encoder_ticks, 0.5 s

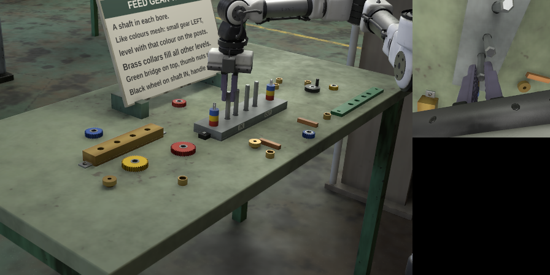R joints 49 98 -88 110 -82 89 -59, 705 53 907, 0 1 -100, -86 -50 0, 11. Torso joints 601. Base. Camera -115 1162 1411, 57 -71 -41, -77 -64 4
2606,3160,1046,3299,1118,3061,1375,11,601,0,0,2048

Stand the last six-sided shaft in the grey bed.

2603,3156,1040,3294,1116,3060,1373,23,601,0,0,2048
